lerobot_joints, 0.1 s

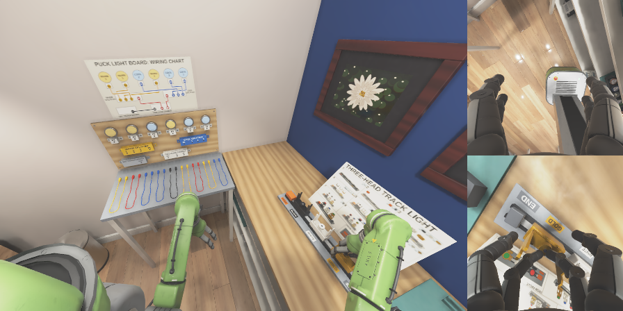R joints 26 -15 60 68 121 147 20, 440 -371 101, 1 -1 -100, 26 97 0, 86, tips 18 -51 147, 18 51 146, -18 8 147, -18 -11 147. L joints 8 -26 48 94 67 -156 148, 390 244 78, 0 0 -100, 0 -100 0, 126, tips 18 74 147, 18 -74 147, -18 -74 147, -18 74 147. Torso joints 776. Base. Camera 115 20 796, 77 17 -62, 22 -98 0
{"right_j1.pos": 25.9, "right_j2.pos": -14.8, "right_j3.pos": 59.6, "right_j4.pos": 68.2, "right_j5.pos": 120.7, "right_j6.pos": 147.0, "right_j7.pos": 19.8, "right_grip.pos": 68, "right_thumb_x.pos": 18.5, "right_thumb_y.pos": -51.1, "right_thumb_z.pos": 147.0, "right_index_x.pos": 18.4, "right_index_y.pos": 50.9, "right_index_z.pos": 146.5, "right_middle_x.pos": -18.4, "right_middle_y.pos": 8.0, "right_middle_z.pos": 147.1, "right_ring_x.pos": -18.4, "right_ring_y.pos": -11.5, "right_ring_z.pos": 147.2, "left_j1.pos": 8.3, "left_j2.pos": -26.2, "left_j3.pos": 48.2, "left_j4.pos": 93.9, "left_j5.pos": 66.7, "left_j6.pos": -155.8, "left_j7.pos": 148.2, "left_grip.pos": 100, "left_thumb_x.pos": 18.4, "left_thumb_y.pos": 74.0, "left_thumb_z.pos": 146.6, "left_index_x.pos": 18.4, "left_index_y.pos": -74.1, "left_index_z.pos": 146.5, "left_middle_x.pos": -18.4, "left_middle_y.pos": -74.1, "left_middle_z.pos": 146.5, "left_ring_x.pos": -18.4, "left_ring_y.pos": 74.1, "left_ring_z.pos": 146.5, "t1.pos": 775.9, "forward.pos": 0.0, "left.pos": 0.0, "turn_left.pos": 0.0}

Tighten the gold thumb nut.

{"right_j1.pos": 25.5, "right_j2.pos": -14.4, "right_j3.pos": 60.1, "right_j4.pos": 67.5, "right_j5.pos": 118.3, "right_j6.pos": 149.6, "right_j7.pos": 23.6, "right_grip.pos": 68, "right_thumb_x.pos": 18.5, "right_thumb_y.pos": -51.2, "right_thumb_z.pos": 147.0, "right_index_x.pos": 18.4, "right_index_y.pos": 50.4, "right_index_z.pos": 146.6, "right_middle_x.pos": -18.4, "right_middle_y.pos": 13.4, "right_middle_z.pos": 147.9, "right_ring_x.pos": -18.4, "right_ring_y.pos": -13.8, "right_ring_z.pos": 148.0, "left_j1.pos": 8.4, "left_j2.pos": -26.3, "left_j3.pos": 48.3, "left_j4.pos": 93.8, "left_j5.pos": 66.8, "left_j6.pos": -155.9, "left_j7.pos": 148.3, "left_grip.pos": 100, "left_thumb_x.pos": 18.4, "left_thumb_y.pos": 74.0, "left_thumb_z.pos": 146.6, "left_index_x.pos": 18.4, "left_index_y.pos": -74.1, "left_index_z.pos": 146.5, "left_middle_x.pos": -18.4, "left_middle_y.pos": -74.1, "left_middle_z.pos": 146.5, "left_ring_x.pos": -18.4, "left_ring_y.pos": 74.1, "left_ring_z.pos": 146.5, "t1.pos": 775.7, "forward.pos": -0.1, "left.pos": -0.2, "turn_left.pos": 0.0}
